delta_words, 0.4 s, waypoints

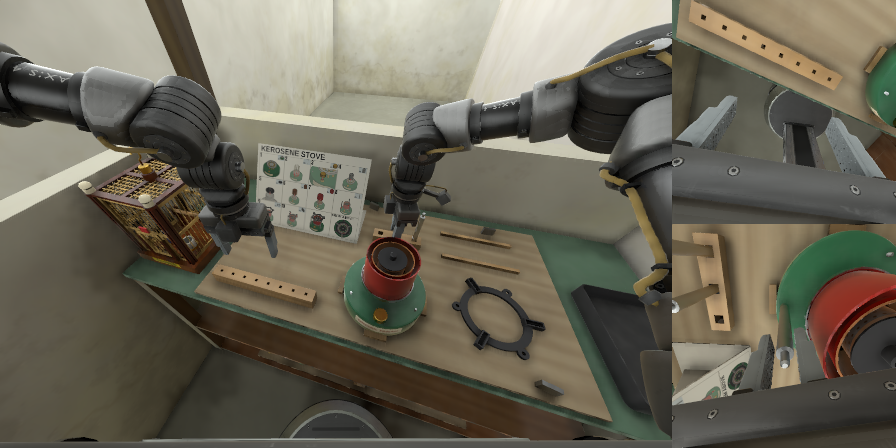R 166 453 423, 0 100 0, -1 0 -100, 23. L -190 391 308, 0 100 0, 100 0 -8, 97. Base. Head 0 45. Camera 652, 0 71 70, 100 0 0

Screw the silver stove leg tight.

R down 1 ccw 57 L right 0 B500500500
